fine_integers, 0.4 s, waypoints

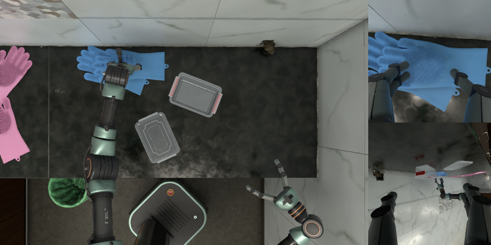R 607 32 173, 4 93 -37, -100 5 0, 126, tips 0 -76 146, 12 74 147, -12 73 147. L 532 735 67, 21 30 -93, 73 -68 -6, 82, tips 0 50 145, 12 -48 147, -12 -48 147. Camera 524 397 1198, 1 -1 -100, 71 -71 1
60661,3246,17291,-14364,15092,9831,12610,0,-7559,14562,1151,7418,14684,-1152,7348,14690,53207,73479,6701,-26707,-11512,-4628,8171,0,5040,14541,1152,-4847,14678,-1152,-4836,14651

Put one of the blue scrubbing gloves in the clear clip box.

60662,3266,17294,-14361,15089,9836,12610,0,-7528,14556,1152,7407,14692,-1151,7359,14682,54161,74670,2681,-26456,-10986,-5068,8209,0,5051,14536,1151,-4884,14677,-1152,-4874,14650
